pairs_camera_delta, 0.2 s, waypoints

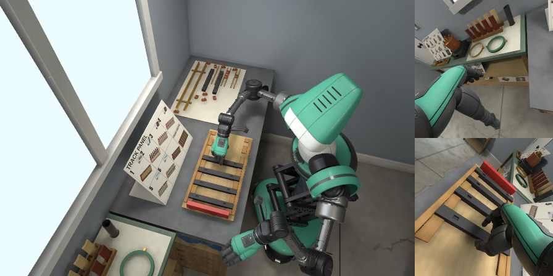R 77 111 1418, 0 62 79, -28 76 -59, 20, tips 14 23 125, 15 72 126, 6 44 66, -10 41 58, -22 41 53. L 112 393 981, -1 60 80, 95 -24 19, 96, tips 15 12 123, 21 -106 124, 4 -106 125, -13 -107 122, -28 -104 102. Base. Camera 2046, 0 -60 -80

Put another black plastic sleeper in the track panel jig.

R: position x=+0 y=-22 z=-16 rotation rx=+0.0 ry=+0.3 rz=+0.4 grip=+2 thumb thumb_x=+0 thumb_y=-2 thumb_z=+0 index index_x=+0 index_y=+1 index_z=+0 middle middle_x=+0 middle_y=+0 middle_z=+6 ring ring_x=+0 ring_y=-1 ring_z=+3 little little_x=+1 little_y=-2 little_z=+5
